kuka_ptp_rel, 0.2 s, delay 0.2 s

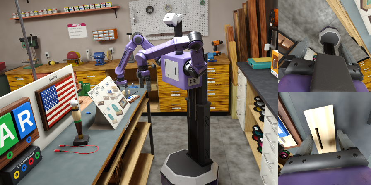R joints 143 3 -24 115 33 -36 111, 420 -395 33, 0 0 -100, 60 -80 -1, 74. L joints 156 33 35 109 -17 -87 67, 453 191 239, 0 0 -100, 0 -100 0, 94. Torso joints 768. Base. Camera 1063 1565 718, -36 -88 -32, -91 41 -10

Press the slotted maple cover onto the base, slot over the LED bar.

R: PTP_REL {A1 0.01, A2 0.05, A3 -0.03, A4 0.06, A5 -0.02, A6 0.06, A7 -0.07}
